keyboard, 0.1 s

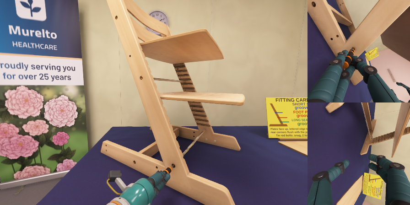R 422 141 247, -17 49 85, -11 -87 48, 46, tips 0 -32 145, 12 31 147, -12 32 146. L 26 241 324, 55 10 83, 42 -89 -18, 0, tips 0 -10 148, 12 -35 158, -12 -9 156. Base. Head 5 7. Camera 363, 0 13 99, 100 0 0

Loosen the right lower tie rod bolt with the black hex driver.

L> r1 k1 l2
